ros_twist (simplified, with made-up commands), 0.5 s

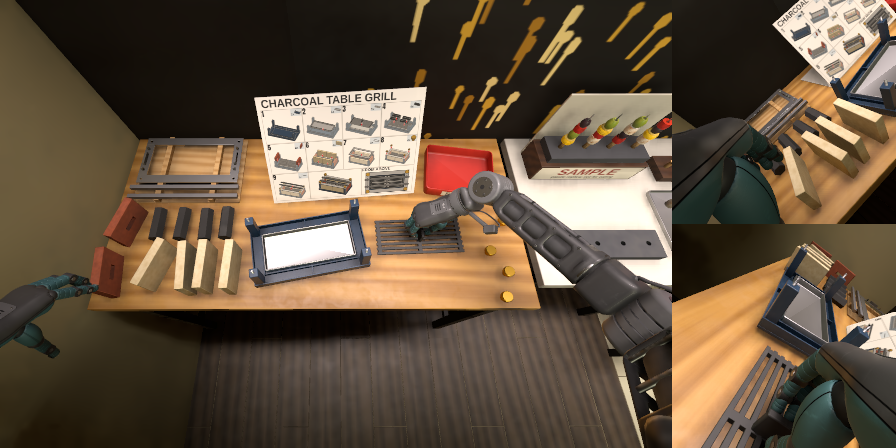R 490 -304 42, 0 0 -100, 16 99 0, 19, tips 15 30 124, 24 64 125, 7 64 126, -10 40 66. L 382 443 243, 0 0 -100, -91 42 0, 96, tips 15 12 123, 21 -106 124, 4 -106 125, -13 -107 122. Base. Head -11 66. Camera 218 -12 825, 40 -8 -91, -20 -98 0

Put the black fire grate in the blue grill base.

right_twist: {linear: {x: 0.000, y: 0.000, z: 0.000}, angular: {x: 0.00, y: 0.00, z: 0.00}}
right_gripper: {position: 0.000}
right_thumb: {thumb_x: 0.005, thumb_y: 0.052, thumb_z: -0.012}
right_index: {index_x: -0.006, index_y: -0.032, index_z: -0.012}
right_middle: {middle_x: -0.005, middle_y: -0.025, middle_z: -0.006}
right_ring: {ring_x: 0.000, ring_y: 0.000, ring_z: 0.000}
left_twist: {linear: {x: 0.000, y: 0.000, z: 0.000}, angular: {x: 0.00, y: 0.00, z: 0.00}}
left_gripper: {position: 0.096}
left_thumb: {thumb_x: 0.000, thumb_y: 0.000, thumb_z: 0.000}
left_index: {index_x: 0.000, index_y: 0.000, index_z: 0.000}
left_middle: {middle_x: 0.000, middle_y: 0.000, middle_z: 0.000}
left_ring: {ring_x: 0.000, ring_y: 0.000, ring_z: 0.000}
cmd_vel: {linear: {x: 0.000, y: 0.000}, angular: {z: 0.000}}
head: {pan: 0.00, tilt: 0.00}
